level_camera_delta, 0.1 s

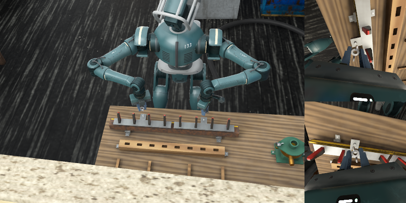R -159 1438 1098, 1 100 0, 96 -1 26, 24. L 198 1438 1056, 1 100 -1, -54 0 -84, 24. Base. Camera 1589, -5 78 62, 100 7 0

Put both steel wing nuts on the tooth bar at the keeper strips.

R500513500500500500476 L500512500500499501476
